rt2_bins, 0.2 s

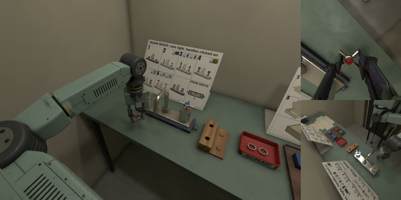R 572 319 68, 0 0 -100, -69 72 0, 36. Base. Head 31 40. Camera 229 44 523, 66 40 -64, 52 -86 0

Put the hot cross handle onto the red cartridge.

0 143 131 151 128 128 128 209 128 128 128 128 128
